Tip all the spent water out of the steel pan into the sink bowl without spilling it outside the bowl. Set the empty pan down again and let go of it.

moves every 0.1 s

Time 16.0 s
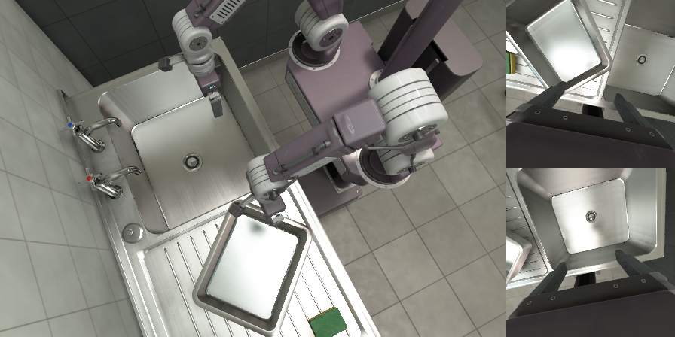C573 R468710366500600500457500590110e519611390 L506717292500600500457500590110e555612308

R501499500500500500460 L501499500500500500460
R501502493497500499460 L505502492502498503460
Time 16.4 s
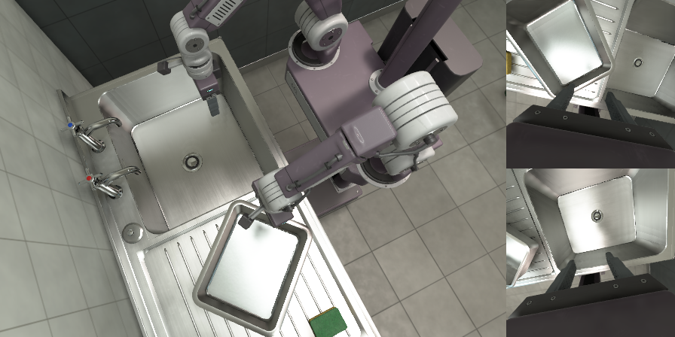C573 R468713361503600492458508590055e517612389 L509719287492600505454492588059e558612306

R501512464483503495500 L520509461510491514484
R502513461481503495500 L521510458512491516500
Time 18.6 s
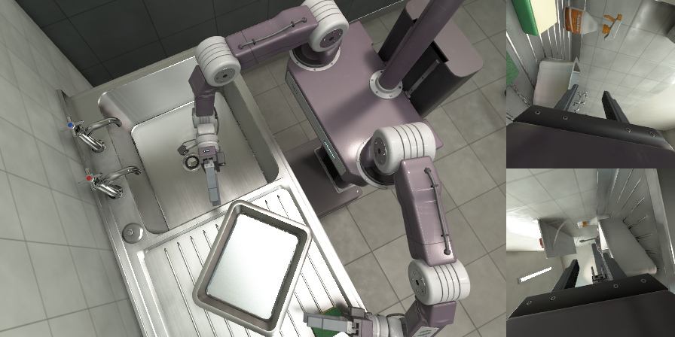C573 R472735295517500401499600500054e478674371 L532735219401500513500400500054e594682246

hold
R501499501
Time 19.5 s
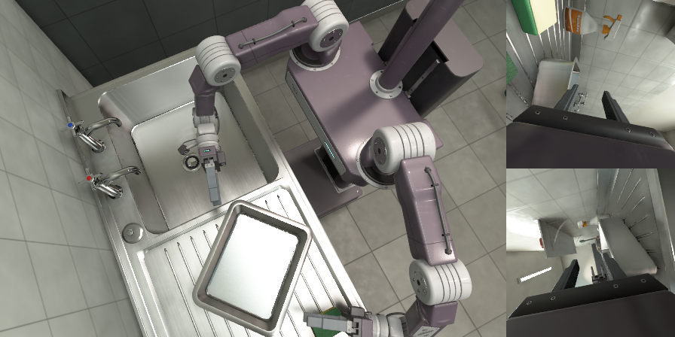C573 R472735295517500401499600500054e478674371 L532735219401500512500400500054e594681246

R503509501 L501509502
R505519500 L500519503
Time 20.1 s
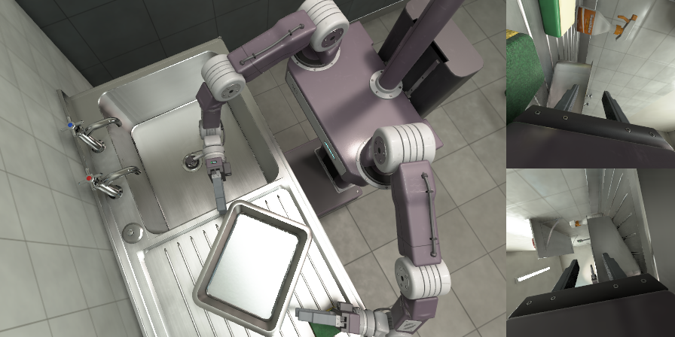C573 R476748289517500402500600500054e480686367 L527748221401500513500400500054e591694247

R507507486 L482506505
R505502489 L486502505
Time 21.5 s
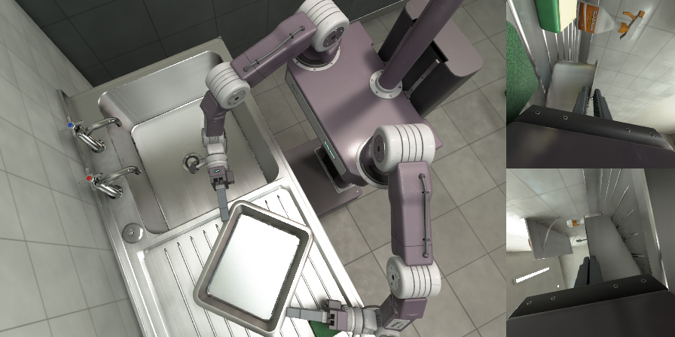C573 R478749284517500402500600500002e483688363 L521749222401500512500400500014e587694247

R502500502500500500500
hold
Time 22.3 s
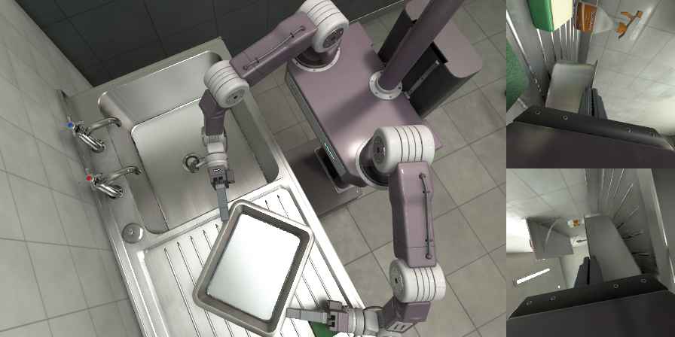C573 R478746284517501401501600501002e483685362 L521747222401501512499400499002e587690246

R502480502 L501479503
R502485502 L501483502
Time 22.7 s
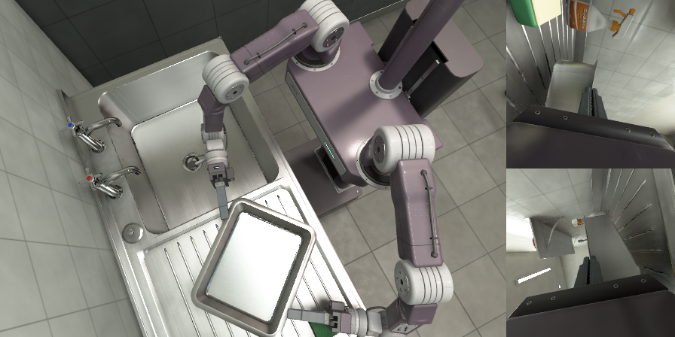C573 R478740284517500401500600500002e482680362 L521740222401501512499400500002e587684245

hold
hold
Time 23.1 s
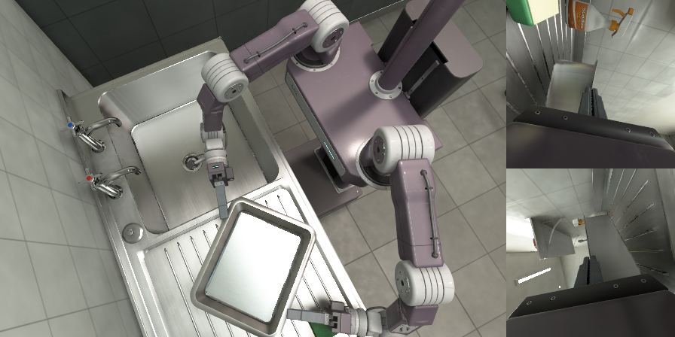C573 R478738285517501401501600501002e482678362 L520738222401501512499400499002e587682245

R497476514499502501500 L491475512499503501500
R493474524499503501500 L485473520499504501500
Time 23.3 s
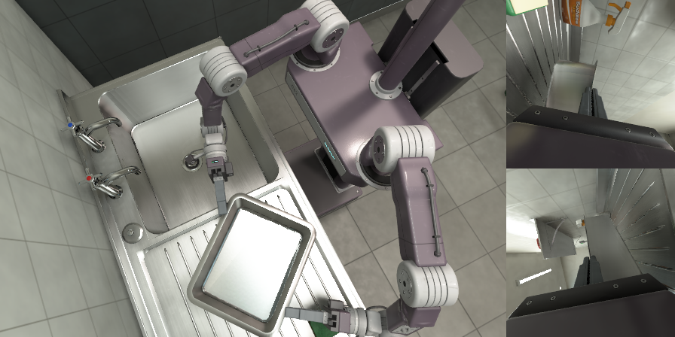C573 R477735287515500401500600500002e482673364 L519735224401501513499400500002e586677245

R488475535500505500500 L476474529500506501500
R485477544500506499500 L470476536500508500500
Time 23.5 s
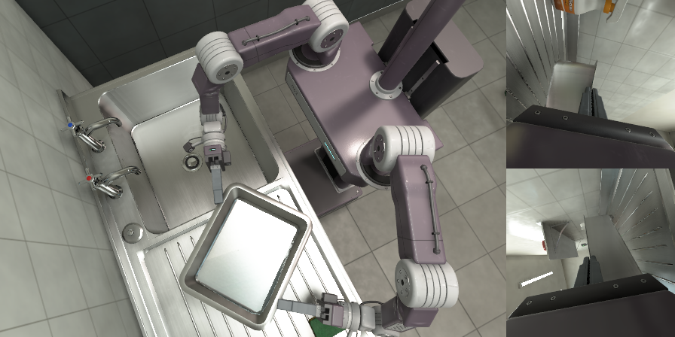C573 R474729296510501400501600501002e480667369 L512729231401501517499400499002e582671245

R485481549501507498500 L468479540501509499500
R487484551502507496500 L469482542502510497500
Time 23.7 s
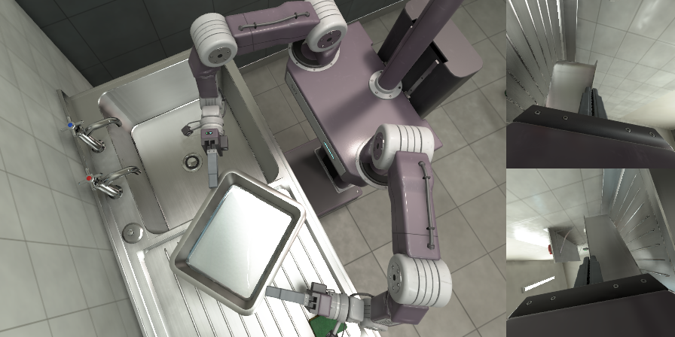C573 R471726304506501400502600502002e477662377 L506726237402503521497400499002e576664247

R490488551503507493500 L471486544503510494500
R492490552503507491500 L474488545504510492500
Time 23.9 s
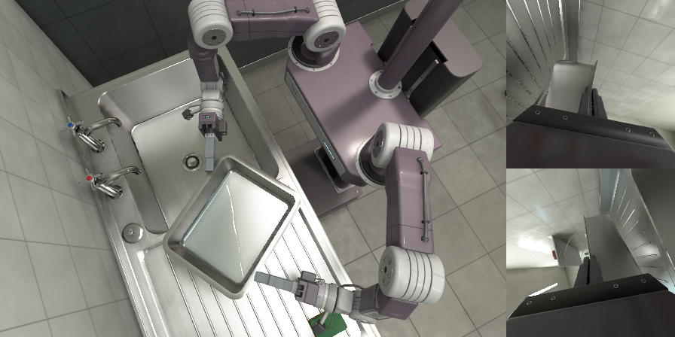C573 R468723318499504400510599504002e476658385 L498723249404509528489401496002e570658249

R494492553504507489500 L476490546504510490500
R495493553504507487500 L477491547505510488500
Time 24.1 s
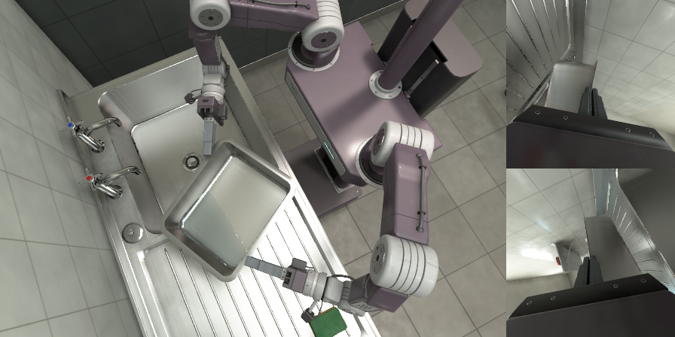C573 R467722329494508401520598507002e475653395 L493721258408517534480402493002e564651253

R497495552504507486500 L480492547505509486500
R499496550504507485500 L482493545505509485500
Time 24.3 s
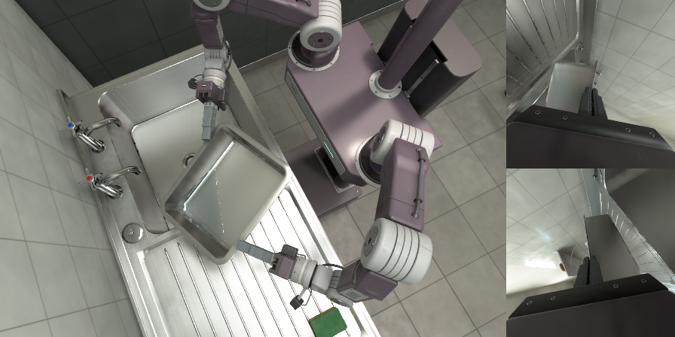C573 R466721340490513401532594509002e477650405 L488720268412526540468406491002e558644259

R501497547504506484500 L485494542505509485500
R502497543504506484500 L487494539505508485500
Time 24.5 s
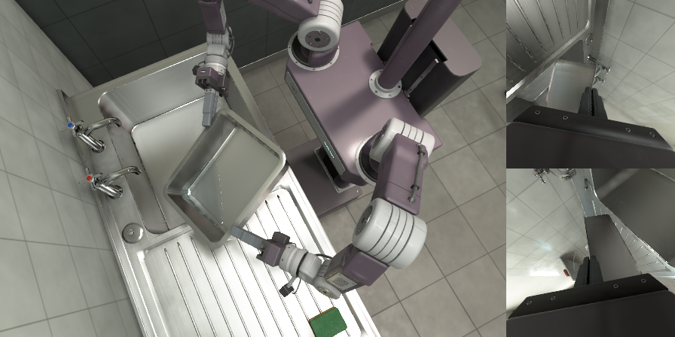C573 R466721350487517402544589510002e479646414 L485720277418536545455411490002e554637265

R502498537504505484500 L489495534504506484500
R502498531504504483500 L492495528504505484500
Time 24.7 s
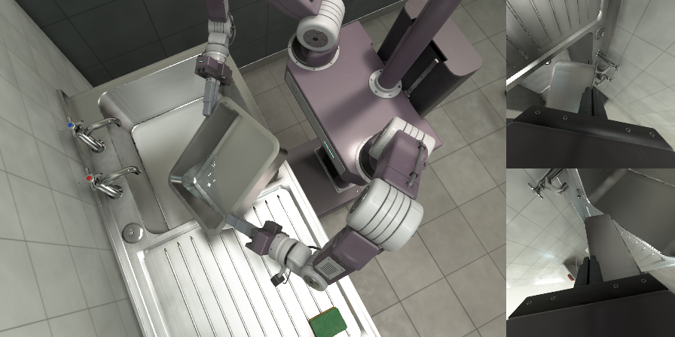C573 R466720358487521403556582511002e483643420 L482719284426545549443418490002e551632272

R502499522504503483500 L495496520505504484500
R502499514504502483500 L497496513504503484500
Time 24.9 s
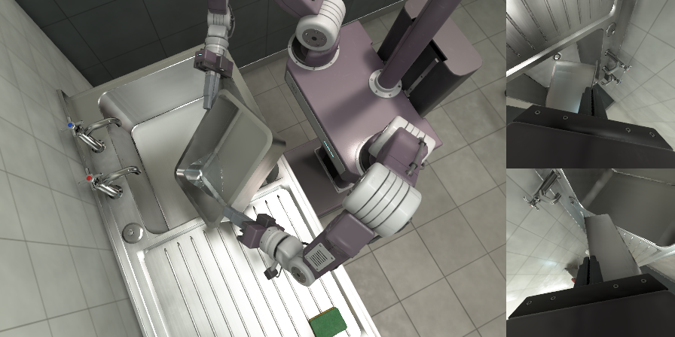C573 R466720362488525404564576511002e485641423 L481719288431552551435425489002e549629277

R502499508504501483500 L499496508504502484500
R502499505504501483500 L501496505504501484500
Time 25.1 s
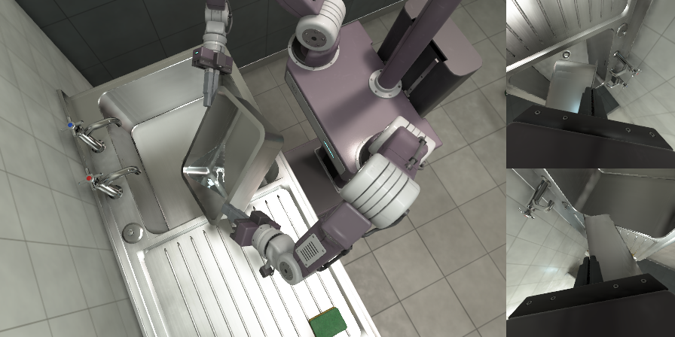C573 R466720364491529405576564512002e487639424 L480719290442561554423437488002e548627280

R503499503504500484500 L501496503504500485500
R502499503503500485500 L501496502504499486500
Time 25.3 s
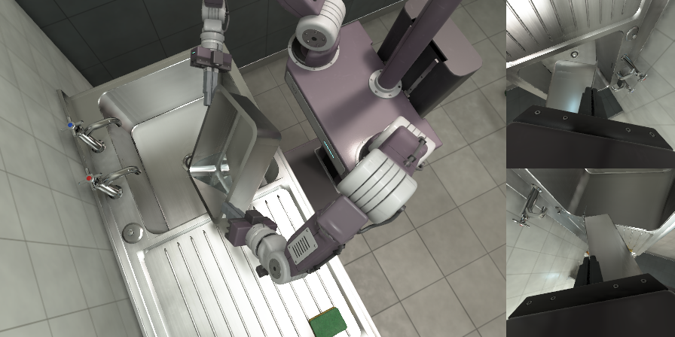C573 R467720365495532405583554514002e487638423 L480718290450566555416447487002e547626282

R502499503503500486500 L501496502503499487500
R502499503504500486500 L501496503503499487500
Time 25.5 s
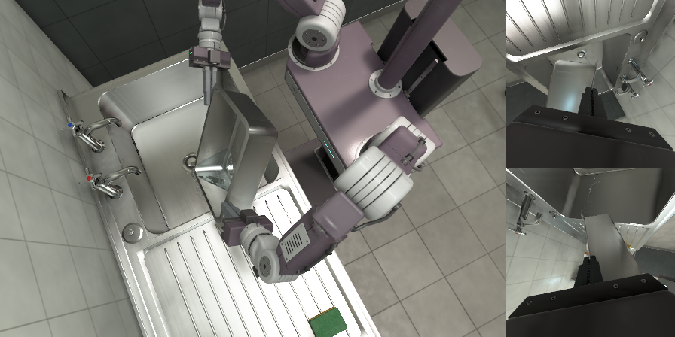C573 R467720365499534406589544514002e487637422 L480718291457570556411457486002e546626283

R503499503504500486500 L501496503504500487500
R503498503504500486500 L501496503504500487500
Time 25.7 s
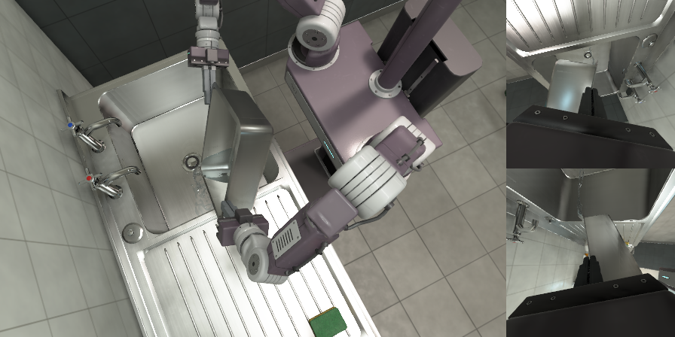C573 R467720366502535407593534515002e488637422 L480718291465574558407467485002e544628284

R503498503503500486500 L501496503504499486500
R502498503503499486500 L501496503503499486500
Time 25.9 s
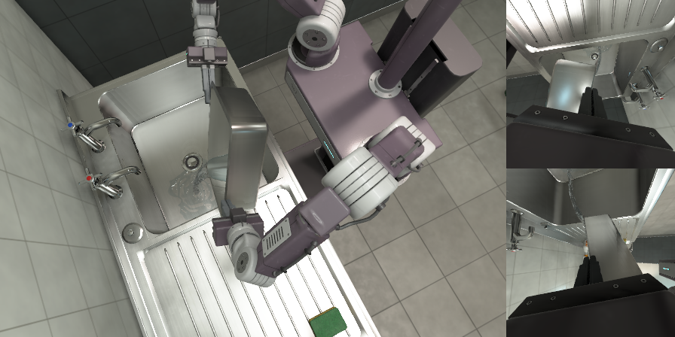C573 R467720366505536407595525515002e488637421 L480718292471575559404475485002e542629284

R502498503503499486500 L501496502503499486500
R503498502504499486500 L501496502504499486500
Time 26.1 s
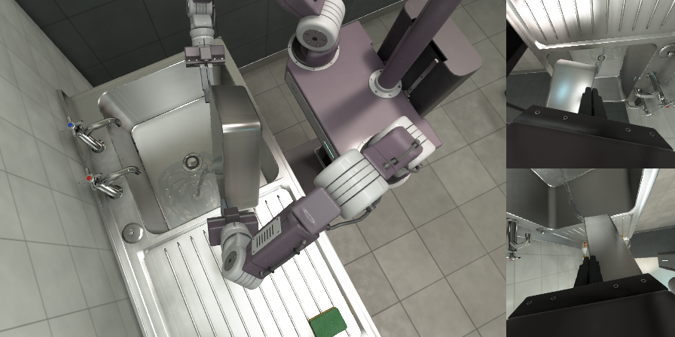C573 R467720367510537408598515516002e487637421 L480717292479577560402486484002e539632284

R503498503504500486500 L500497502504499486500
R503498503503500486500 L500496503504499487500
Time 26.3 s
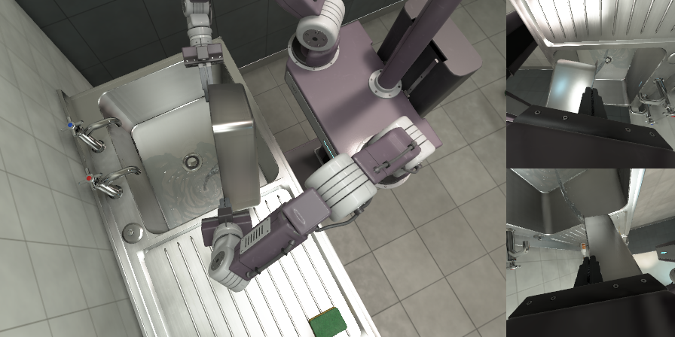C573 R468720368514538409599501516002e487637420 L480717293490578562401500484002e536635284

R503498502503499488500 L501497503503499489500
R503498502502499491500 L501497502503499491500
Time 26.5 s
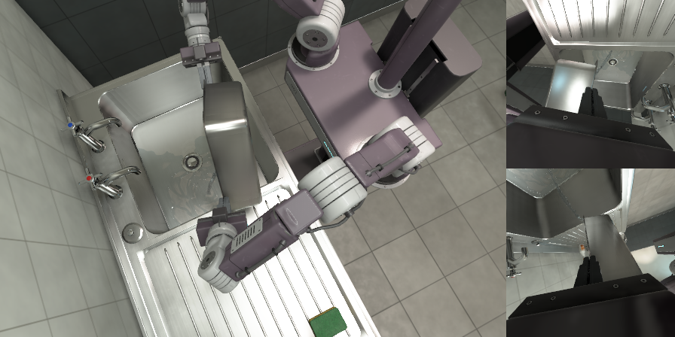C573 R468719368518538409598492516002e486638420 L480717293496578563402508484002e533639283

R503498501502499493500 L501497502502499493500
R503499501501499495500 L502497501502499495500
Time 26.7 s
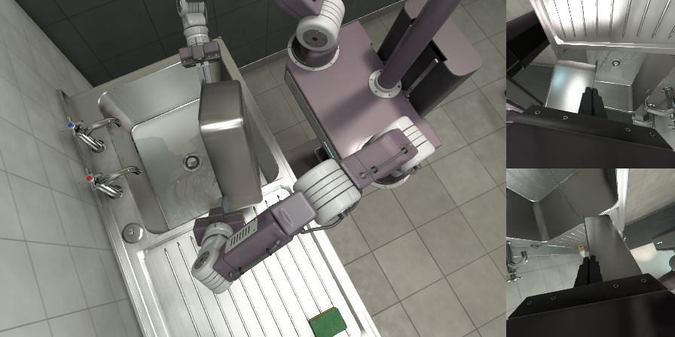C573 R468719368519538409598487516002e486638420 L480717294500577563402513484002e531641283

hold
hold
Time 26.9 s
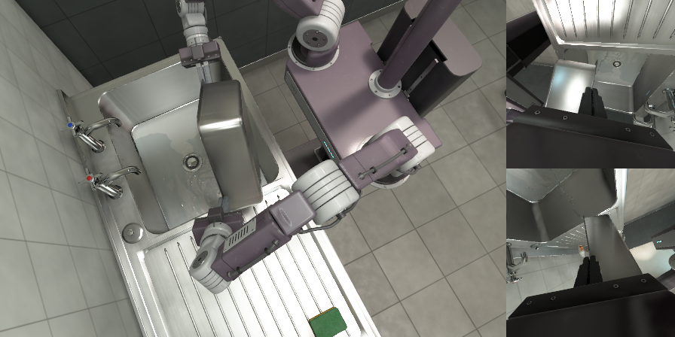C573 R468719368520537409598487516002e485639420 L480717294500577563402513484002e531642283

R503498500
hold
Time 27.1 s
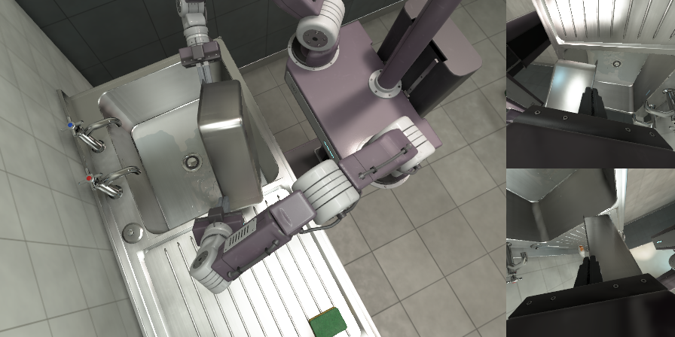C573 R468719368520537409598487516002e485639420 L480717294500577563402513484002e531642283

hold
hold
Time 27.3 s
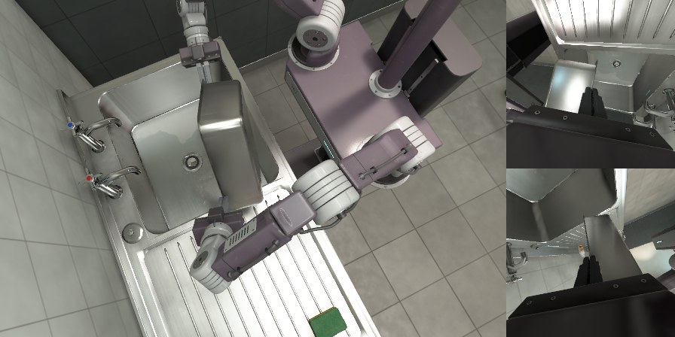C573 R468719368520538409598487516002e486639420 L480717294500577564402513484002e531642283

hold
hold
